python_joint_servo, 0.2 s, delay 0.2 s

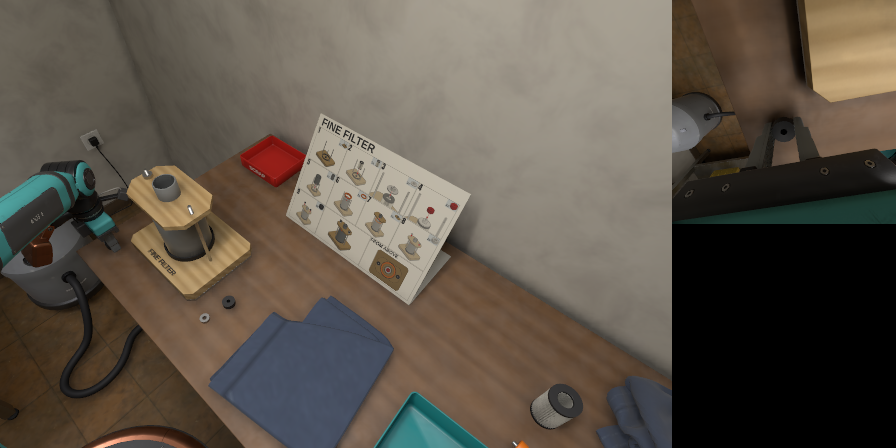R joints -40 2 111 0 67 -132, 511 379 835, 0 0 -100, -14 -99 0, 27. Base. Camera 281 -432 1654, 56 33 -76, 52 -85 1
arm.servo_j([-0.698, 0.032, 1.940, 0.003, 1.169, -2.300])
arm.gripper.move(0.027)
base.move(0.000, 0.000, 0.000)

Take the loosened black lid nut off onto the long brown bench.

arm.gripper.move(0.040)
